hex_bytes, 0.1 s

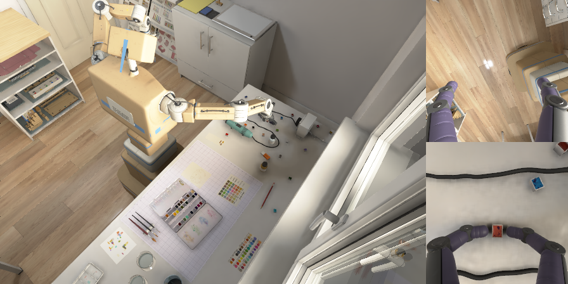R 386 1405 1088, 25 91 34, 80 0 -60, 25, tips 0 -21 130, 0 21 131. L -388 1214 1485, 0 100 0, 53 0 -85, 126, tips 0 75 146, 0 -74 147. Base. Camera 1406, 2 84 55, 100 -2 0

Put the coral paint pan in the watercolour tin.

800800800800800800CD7800800800800800800800800800800800800000800800800800800800800800800
